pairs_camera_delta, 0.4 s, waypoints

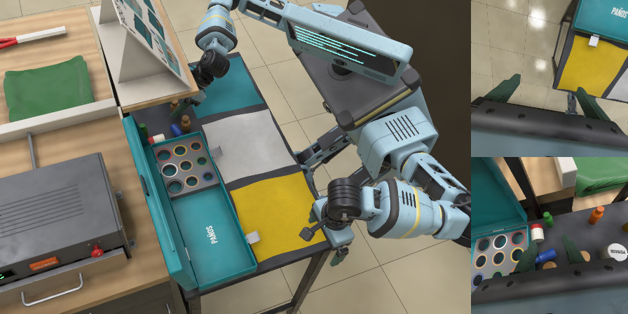R -207 -161 1500, -69 60 41, -37 -78 50, 50. L 218 205 1140, -5 56 83, -35 -79 51, 110. Base. Camera 1278, 5 -56 -83

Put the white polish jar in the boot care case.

R: position x=+5 y=-73 z=+60 rotation rx=+0.2 ry=+0.2 rz=-0.1 grip=+7 | L: position x=+0 y=+0 z=+0 rotation rx=-0.1 ry=+0.0 rz=+0.0 | base forward=+0 left=+0 turn_left=+0.0
